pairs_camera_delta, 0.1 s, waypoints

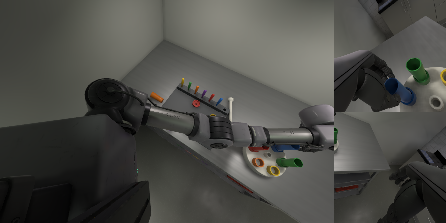R 380 517 197, 0 41 91, 99 -14 6, 96, tips 15 -12 123, 26 105 124, 5 106 125, -16 106 122, -40 102 103. L 573 153 516, 0 43 90, -93 -34 16, 30, tips 15 -24 124, 23 -70 125, 5 -69 125, -12 -43 56, -28 -40 51. Base. Head 81 66. Camera 1530, 0 -41 -91

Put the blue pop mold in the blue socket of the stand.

R: position x=+0 y=+0 z=+0 | L: position x=+1 y=+4 z=+9 rotation rx=+1.0 ry=+0.0 rz=+0.0 grip=-15 thumb thumb_x=+2 thumb_y=-14 thumb_z=-3 index index_x=-1 index_y=+6 index_z=-1 middle middle_x=+0 middle_y=+6 middle_z=-2 ring ring_x=+0 ring_y=+1 ring_z=+1 little little_x=+0 little_y=+0 little_z=+0 | base forward=+0 left=-1 turn_left=+0.0
